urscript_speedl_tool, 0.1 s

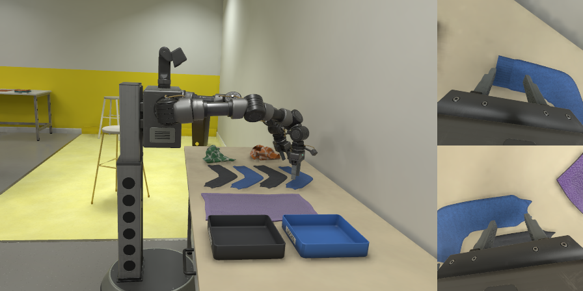R 402 508 1672, 0 100 0, -47 0 -88, 59. L 416 506 1964, 40 90 19, 44 0 -90, 59. Base. Camera 1385, 1 22 98, 100 -5 0

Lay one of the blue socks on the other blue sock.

speedl(in_tool([0.008, -0.007, 0.076, 0.00, 0.00, 0.00]), a=5) # right
rq_move(118) # right
speedl(in_tool([-0.022, 0.013, 0.074, 0.00, 0.00, 0.00]), a=5) # left
rq_move(118) # left
set_base([0.000, 0.000, 0.00])
